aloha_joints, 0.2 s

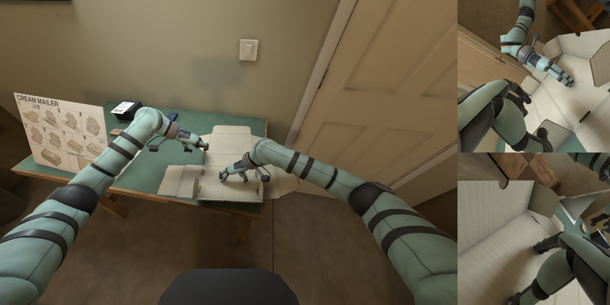R joints 57 35 -55 88 100 -68 -19, 480 -22 13, 1 3 -100, 4 100 3, 81, tips 13 -8 102, 18 88 105, 4 90 106. L joints 54 38 -28 77 120 -90 -40, 557 119 104, 12 -21 -97, 7 98 -20, 30, tips 13 -10 91, 13 -68 92, 5 -37 62. Torso joints 231. Base. Head 0 40. Camera 148 -1 554, 67 0 -74, 0 -100 0
[0.947, 0.656, -0.487, 1.347, 2.094, -1.578, -0.695, 0.37, 0.013, -0.010, 0.091, 0.013, -0.068, 0.092, 0.005, -0.037, 0.062, 1.003, 0.617, -0.967, 1.542, 1.746, -1.181, -0.331, 1.00, 0.013, -0.008, 0.102, 0.018, 0.088, 0.105, 0.004, 0.090, 0.106, 0.231, 0.000, 0.000, 0.000, -0.001, 0.700]

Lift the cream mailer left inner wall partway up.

[0.878, 0.759, -0.454, 1.391, 2.209, -1.644, -0.698, 0.37, 0.013, -0.010, 0.090, 0.013, -0.068, 0.091, 0.005, -0.036, 0.062, 0.997, 0.605, -0.976, 1.520, 1.740, -1.181, -0.342, 1.00, 0.015, -0.006, 0.103, 0.018, 0.089, 0.105, 0.004, 0.089, 0.106, 0.230, 0.000, 0.000, 0.000, -0.001, 0.700]
